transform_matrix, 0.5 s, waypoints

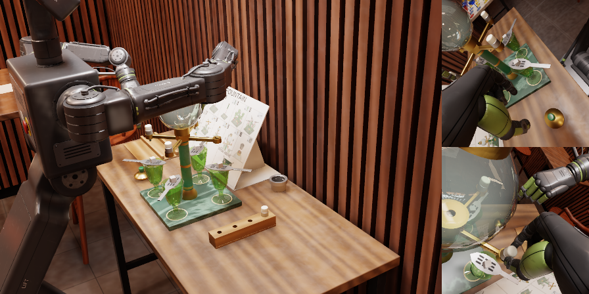R 446 120 256, -5 0 -100, -70 71 3, 5, tips 16 32 124, 16 60 125, 7 45 63, -10 43 56, -22 42 51. L 298 278 214, 0 0 -100, 0 100 0, 30, tips 15 -16 125, 15 -78 126, 7 -44 74, -10 -40 66, -21 -39 60. Base. Camera -186 -1270 858, 42 80 -43, 87 -49 -7
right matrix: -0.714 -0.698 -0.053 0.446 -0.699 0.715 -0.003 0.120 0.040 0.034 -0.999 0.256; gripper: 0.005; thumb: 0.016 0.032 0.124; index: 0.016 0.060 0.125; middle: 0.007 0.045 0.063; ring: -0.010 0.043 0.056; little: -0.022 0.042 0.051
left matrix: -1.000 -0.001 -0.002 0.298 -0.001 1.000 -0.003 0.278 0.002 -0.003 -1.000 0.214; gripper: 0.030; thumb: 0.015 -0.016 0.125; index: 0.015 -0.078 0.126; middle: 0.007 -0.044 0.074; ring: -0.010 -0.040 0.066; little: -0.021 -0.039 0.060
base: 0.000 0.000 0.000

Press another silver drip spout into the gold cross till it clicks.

right matrix: -0.714 -0.698 -0.052 0.452 -0.699 0.715 -0.002 0.111 0.038 0.035 -0.999 0.285; gripper: 0.033; thumb: 0.016 0.014 0.124; index: 0.015 0.080 0.125; middle: 0.007 0.045 0.068; ring: -0.010 0.042 0.060; little: -0.021 0.040 0.054
left matrix: -1.000 0.000 -0.004 0.298 0.000 1.000 0.001 0.277 0.004 0.001 -1.000 0.214; ring: -0.010 -0.040 0.065; little: -0.022 -0.039 0.058
base: -0.001 0.000 0.000
